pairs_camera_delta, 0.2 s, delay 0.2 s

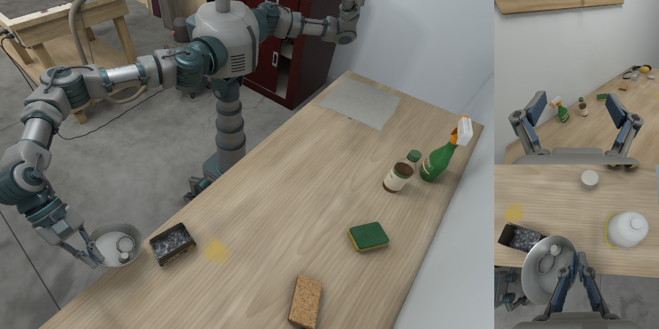R -344 213 592, 43 81 40, -57 59 -57, 5. L 372 -469 728, 27 79 -55, -94 34 2, 96. Base. Camera 1632, 1 -63 -77

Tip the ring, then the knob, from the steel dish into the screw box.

R: position x=-11 y=+3 z=-3 rotation rx=-0.6 ry=+0.5 rz=+2.1 grip=-5 | L: position x=+0 y=+0 z=+0 | base forward=+0 left=+0 turn_left=+0.0
